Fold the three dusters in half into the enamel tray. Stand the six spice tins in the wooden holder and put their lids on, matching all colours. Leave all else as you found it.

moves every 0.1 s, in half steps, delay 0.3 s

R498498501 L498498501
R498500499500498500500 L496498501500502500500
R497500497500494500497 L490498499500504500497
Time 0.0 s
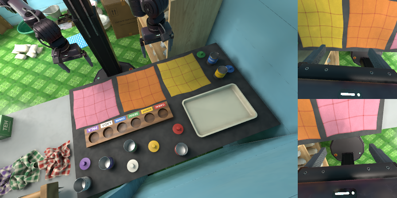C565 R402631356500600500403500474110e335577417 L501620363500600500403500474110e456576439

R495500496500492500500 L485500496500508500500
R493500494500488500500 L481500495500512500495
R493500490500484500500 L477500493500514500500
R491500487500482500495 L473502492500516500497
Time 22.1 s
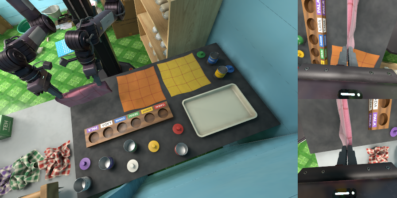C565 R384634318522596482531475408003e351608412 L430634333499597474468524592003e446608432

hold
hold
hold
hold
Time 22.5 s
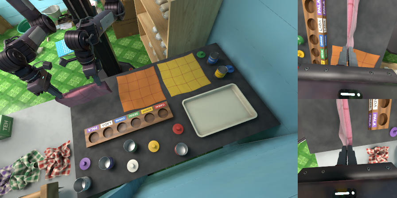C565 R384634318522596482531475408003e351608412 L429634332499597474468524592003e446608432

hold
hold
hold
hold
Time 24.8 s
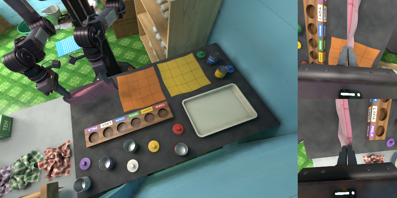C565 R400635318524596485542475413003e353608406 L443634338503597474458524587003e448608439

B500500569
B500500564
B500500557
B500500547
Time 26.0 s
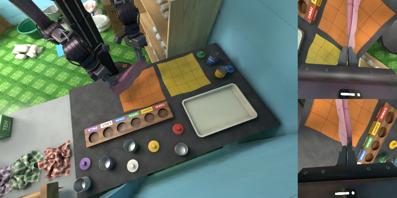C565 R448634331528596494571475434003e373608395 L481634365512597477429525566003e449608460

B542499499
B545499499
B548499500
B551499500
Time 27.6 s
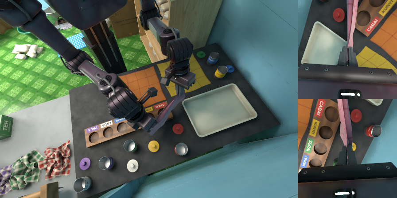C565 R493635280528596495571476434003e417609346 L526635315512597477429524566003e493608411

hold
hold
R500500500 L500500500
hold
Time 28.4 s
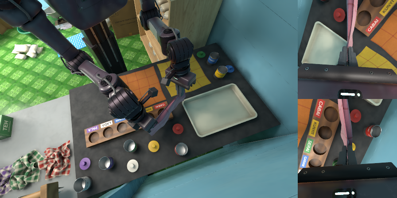C565 R493634281528596494571475434003e417608346 L525634315512597477429524566003e493608411

hold
hold
hold
hold
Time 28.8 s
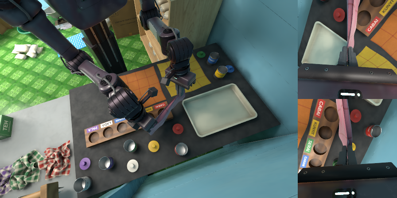C565 R493634281528596494571475434003e417608346 L525635315512597477429524566003e493608410

hold
hold
hold
hold
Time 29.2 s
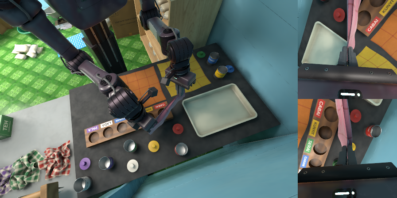C565 R493634281528596494571475434003e417608346 L525634315512597477429524566003e493608410

hold
hold
hold
hold
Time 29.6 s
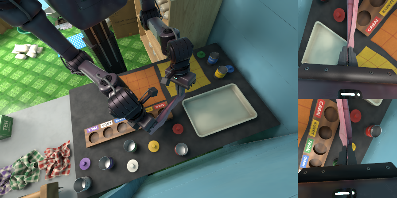C565 R493634281528596494571475434003e417608346 L525634315512597477429524566003e493608411

hold
hold
hold
hold
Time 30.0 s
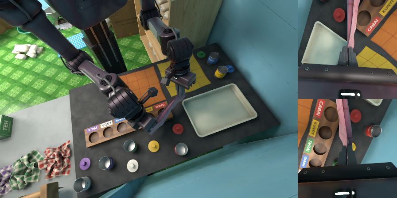C565 R493634281528596494571475434003e417608346 L525634315512597477429524566003e493608411

hold
hold
hold
hold
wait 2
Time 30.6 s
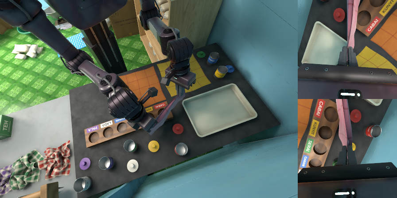C565 R493634281528596494571475434003e417608346 L525634315512597477429524566003e493608411

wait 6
R506498502 L508498500498502499500
R514498502499502498500 L517500499
R522500504499506496500 L527500499499504498500
R527500506499508496500 L536498498497508497500
R536498504497508495500 L545498494495510496500
R542500506495508495500 L554500494495510495500
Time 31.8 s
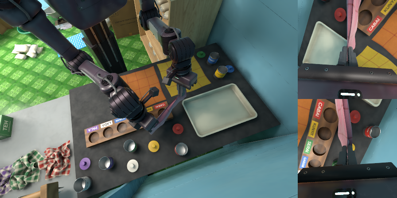C565 R495634281529595494569474433003e418608345 L528635315512596476430525567003e493608409

R548500505496510493500 L562500495495510495500
R552498507496512491500 L565498491493512496500
R552498507496512491500 L565498491493512496500
R552498507496510493500 L564498493493512494500
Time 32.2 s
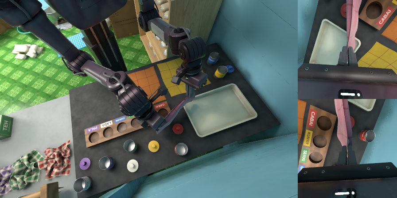C565 R504635282532594490564470429003e420608343 L539635313512595472436529571003e492607405

R552500507495510495500 L564500493493512494500
R552498507495512495500 L565500491493512496500
R552498507493512494500 L565498491493512496500
R554500507493510494500 L565498491493512496500
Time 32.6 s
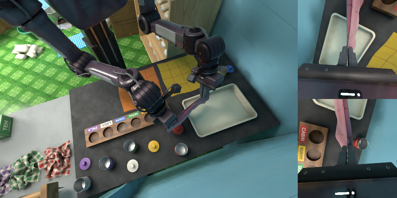C565 R516635283537592485556465425003e424607340 L554635311512593466444535576003e494605399

R552500507496510493500e524488480 L565498491493512496500
R554498509496512493500e524488476 L565498491493512496500
R554498507493512494500e527486470 L563498491493510496500
R554498507493510494500e532482474 L563498491493510496500
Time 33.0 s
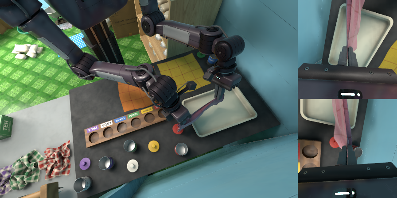C565 R528635284539590478548460422003e429604335 L569635309511591461452540579003e499601391

R554498507493510494500 L563498491493512496500
R554498509493510494500 L563496491493512496500
R554498509493512496500e543472481 L563496491493512496500
R552498507495512496500e544468477 L561498490492512498500
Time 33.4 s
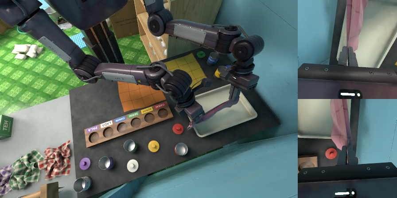C565 R541635285540587470539455420003e435601330 L583636306509589455461545580003e509596386

R546504505495508495500e540470484 L553504490492510498500
R536510504495506495500e532474490 L541510493495508496500
R520518502497506497500e523480492 L526516497495506496500
R508522500e516486496 L513520498
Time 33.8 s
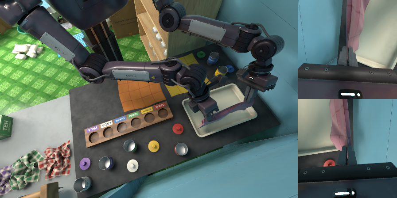C565 R554636287540584463531450419003e444595326 L598636304506586449469550581003e522587383

R500522500498500499500 L502520499
R496518499 L498514499
L496506501
R496502501
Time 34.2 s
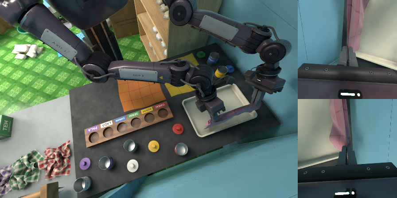C565 R559640287540582460527447419003e447592325 L603641302505584447472552581003e528583383

R496498501
hold
hold
hold
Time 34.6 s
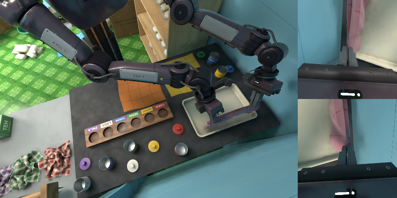C565 R559643287540582460528447420003e447592325 L603643302505584447472552581003e528583384

R494498498
R492498498 L494494500
hold
L496496501
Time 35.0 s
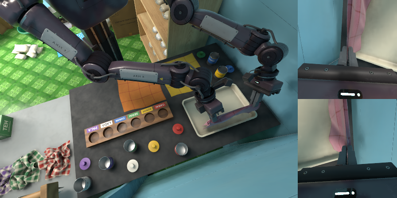C565 R559642287540582460528447420003e447592325 L603643302505585447472552581003e528583384

R496498499
hold
hold
hold
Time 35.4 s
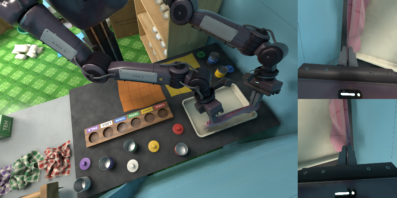C565 R558642287540582460528447420003e447592325 L603642302505585447472552581003e528583383

hold
hold
hold
hold
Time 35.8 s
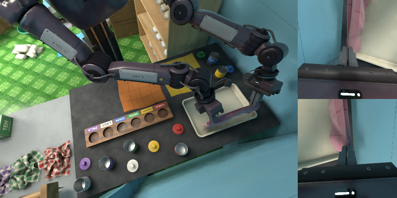C565 R558642287540582460528447420003e447592325 L603642302505584447472552581003e528583383

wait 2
R495500503 L495500503
R495504505 L494504507498500499500
R491508508 L493508509
R491512510499500498500 L491512510499502498500
R490516512 L490514514499502498500
R489516516 L489516518496500499500
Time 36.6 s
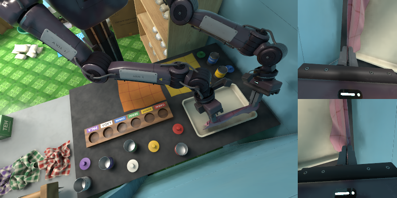C565 R558643287540582460527447420003e446593325 L603643303505584446472553580003e527584384

R488516520498502499500 L490516520
R488514521496502499500 L490514522499500498500
R489512524496500499500 L489512524497500497500
R489512524496500499500e493502494 L488512526e484514506
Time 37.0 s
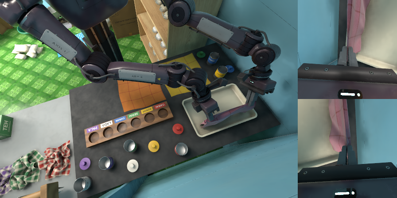C565 R556647290541581459527446420003e444595327 L601647306506583445473555579003e525588386

R487514523 L489512524496500499500
R488516521498500499500 L488514521
R490518522496500499500 L490516522496500499500
R490518520 L492518523
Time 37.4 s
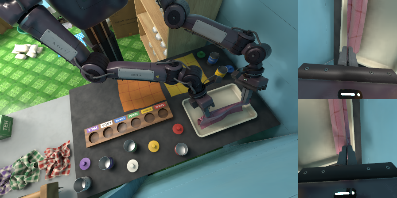C565 R555651296542580456526444422003e442596326 L600651311506582443474556578003e520592388

R490518520497500497500 L492518523497500497500
R490518520 L492518523
R488518520496500499500 L490518520496500499500
R490520520e506498502 L491518518
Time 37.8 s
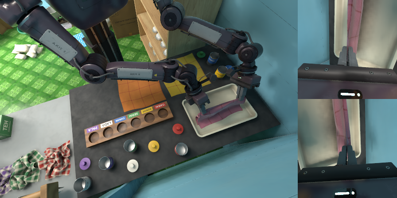C565 R553655300542579455526442423003e441597328 L598655316507581441474558577003e517595391

R491522518496502499500e505496495 L491520518496500499500
R492522514 L493522517
R492520514498500499500 L494520515497500497500
R492520514498500499500 L494520515
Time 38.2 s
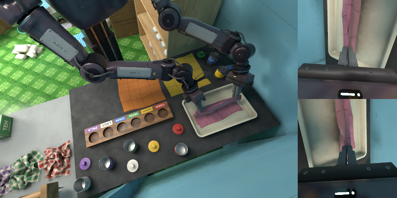C565 R552660305543577453525440424003e441598328 L596660320508579439474560575003e515597394

R492516512496500499500e506496500 L492518514498500499500
R493514510e506494493 L493512510498500499500
R494510507e505494495 L496508507
R496506505e504494499 L496506505
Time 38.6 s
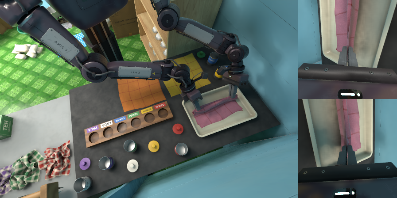C565 R551665308543576451525438425003e441598329 L596665323508578438475562574003e515599396

R495502503 L497502503498500499500
hold
hold
hold
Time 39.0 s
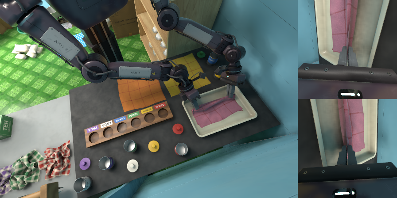C565 R550667310544575451525437426003e441597328 L595667325508577437475563574003e515599397

R495498503 L496496505
R494498507 L495498509502500499500
R493500510502500501500 L493500510
R493500510 L492498512504500501500
R493498510502500501500 L492498512
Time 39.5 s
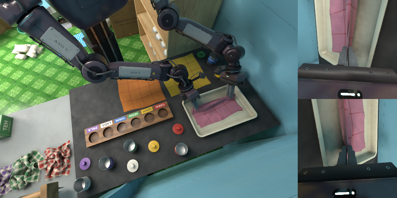C565 R550667310544575451525438426003e441597328 L595667325508577437475563573003e514599397

R492498512504500501500 L495498511502500501500
R493500510 L495498511502500501500
R493500509 L495498509502500501500
hold
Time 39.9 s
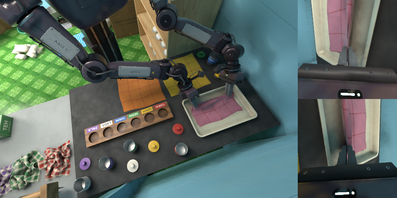C565 R549667313543577452525439425003e440598328 L594668328508578439475561575003e513600398

hold
L498498501
hold
R498498501500500500513 L498498501500500500513
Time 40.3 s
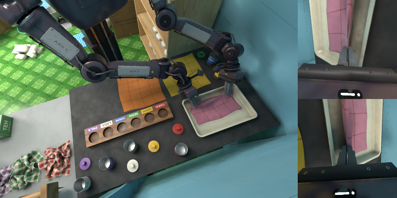C565 R548668314543577453526440424003e440598329 L593668329507579440475560576003e513600398

hold
hold
hold
hold
hold
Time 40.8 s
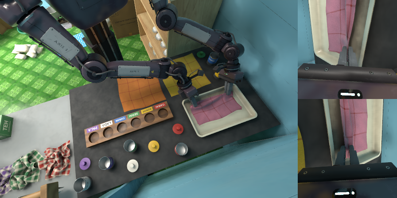C565 R548668314543577453526440424016e440598329 L594668329507580440474560576007e513600398

R498496499 L496496501
R497492503 L495492503
R495486505501500498503 L494486507
R493480509 L493478509501500498503
R493476510500500500505 L493474510500500500505
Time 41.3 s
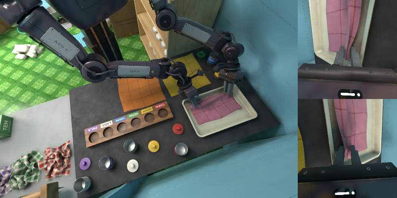C565 R549667314543577453526440424016e440598329 L593667330507580440474560576016e512600398

R494472513 L493472510
R495472511500502500504 L495474511498500499508e490500491
R495474511 L495474511
R493476510500500500500 L493476510
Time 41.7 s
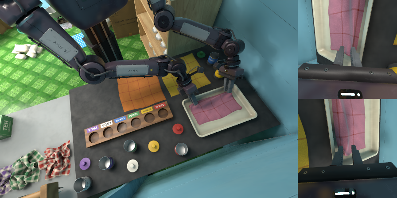C565 R548662317543577453525440424021e438599327 L593662332507579440474560576020e510601398

R493478509 L493478510
R496484507 L493484509
R496490505
L498496501502500501503
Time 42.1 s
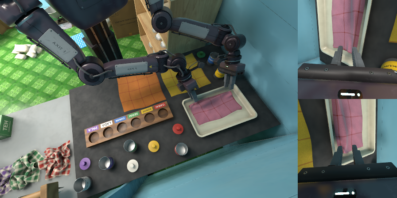C565 R547657319543577453525440424025e437599326 L592658334508579439474560575024e507602397

hold
hold
hold
L498496501498500499503
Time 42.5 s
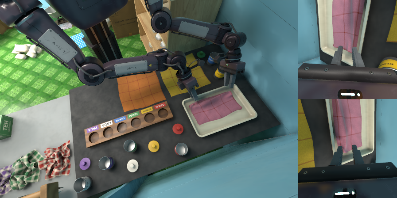C565 R547656320543577453525440424025e437599326 L592657335508580440474560576024e507602396

hold
L498498499
hold
hold
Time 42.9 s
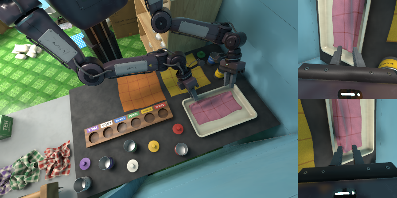C565 R547656320543577453525440424025e437599326 L592657335508579439474560575027e507602396

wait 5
R489498503502500501503 L487498502502500499500
R477500506503500503504 L476498504504500499503
R465500507505500504500 L463498506508500502500
R454500508507502504507 L454498508510500503505
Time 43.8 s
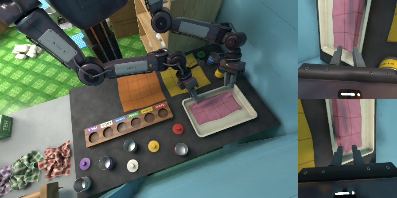C565 R546656320543578454525441424025e437599326 L591657335508580440474560576027e506602397

R443500511510502507500 L443500509510500501500
R435502515512502510504 L435502511512500501508
R427502517512502510500 L427502515514500502500
R423502515512502510503 L423502515516500502504e459514536
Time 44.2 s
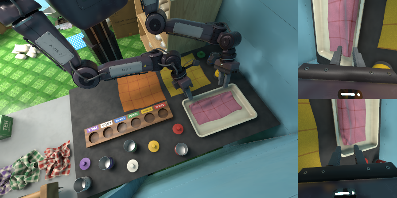C565 R537657322539582458527446420032e429602324 L582657337507583445474554580032e497605398

R423502515514502510500 L421502515516498502500e468514547
R422504517514502510504 L422504517515498504503e467510545
R422504519514502510500 L422504517515500504500e463506535
R422502517514502510503 L423502515516500502504
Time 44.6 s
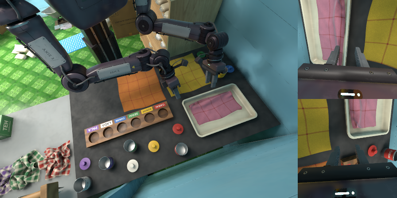C565 R520657325532588466530457415039e416605323 L565658340506589456472544585039e487608406

R420502517512504510500 L421502515516500502500
R420502517511504512503 L421502515516500502503
R422502517513502512500 L423502515515498504500
R424502518514502510504 L424502518515498504504
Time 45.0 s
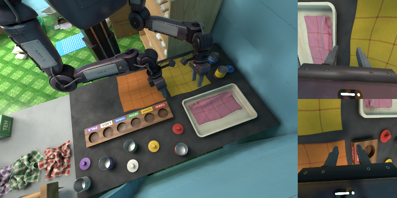C565 R503658329525594475531468410046e402607325 L548659344504594467471533590046e478609415

R422502519514502510500 L424502518516500502500
R422502519514502510503 L423504515516500502500
R424506518512502510500 L423506515516500502500
R424510518511504512500 L425510516514500502504
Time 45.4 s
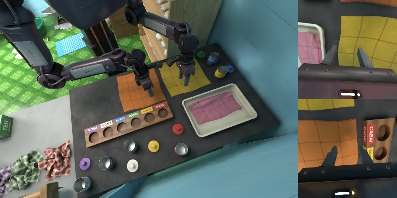C565 R486659333517597485532480407053e388607330 L531659347503598479469521593053e474609426

R425516516509504511500 L425516516514502502500
R427520517507504510503 L427520515512504501500
R431522516508504509500 L432520514510504503500
R435522515508504509500 L436520513508502502500
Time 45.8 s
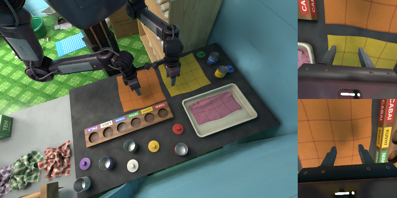C565 R469661337509599493530491405056e375604338 L514662350502600490469510595057e475608435

R446518514506502508500 L447518512508502500500
R456514510502502507500 L456516510506502500503
R466510509503502505500 L467510507504502501500
R476508506 L478506504504502501500
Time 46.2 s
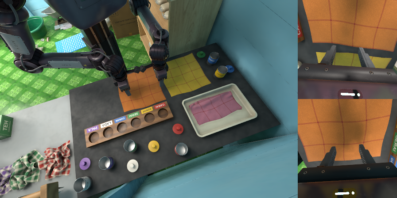C565 R455666340503600499528498404059e366599347 L500666353501600497471503596057e480607440

R486504504 L487504502
hold
hold
L499498502
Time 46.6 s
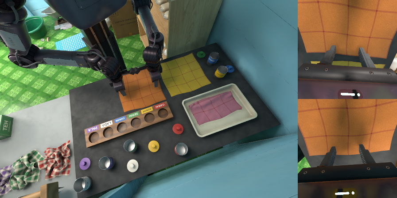C565 R450668341501600500528500404059e362597350 L495668354501600500472500596060e482607441

hold
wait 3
R502500501
R503500503 L502502501
hold
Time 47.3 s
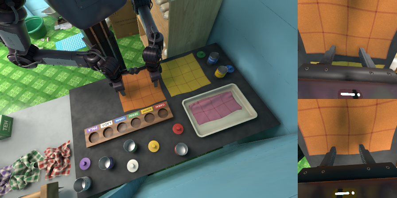C565 R449668341500600500528500404059e362597349 L495668354500600500472500596060e481607441

hold
hold
R498504501 L498504501
R498510499 L498508501
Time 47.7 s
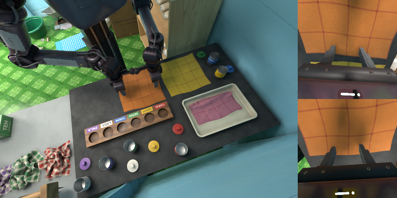C565 R450668341500600500528500404059e362597349 L495668354500600500472500596060e481607441

R498514499 L499510502
R498516499499500502500 L499512502
R498514499 L498512501
R498512499 L498510501
R498510501 L499508502
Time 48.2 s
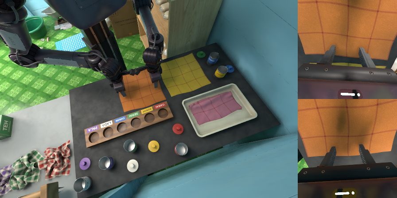C565 R450670341500600500528500404059e363598351 L495670354500600500472500596060e483607441

R498506501 L499506502
R498504501 L500504500
R499504502 L500504500
hold
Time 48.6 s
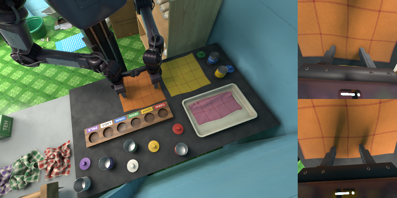C565 R450673341500600500528500404059e364598352 L495673354500600500472500596060e484607441

hold
hold
R498504501500500500496 L500504500499498502494
hold
L500504500500500500500
